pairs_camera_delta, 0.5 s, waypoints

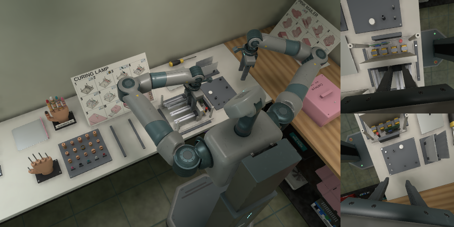R 406 -225 1725, -4 57 82, -4 -82 57, 60. L 115 -43 1706, -4 57 82, 46 74 -48, 31. Base. Camera 1464, 4 -57 -82

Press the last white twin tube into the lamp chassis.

R: position x=+0 y=+0 z=+0 rotation rx=-0.1 ry=-0.2 rz=-0.3 | L: position x=-2 y=+2 z=-1 rotation rx=-0.2 ry=+0.1 rz=+0.1 grip=-31 | base forward=+0 left=-1 turn_left=-0.1
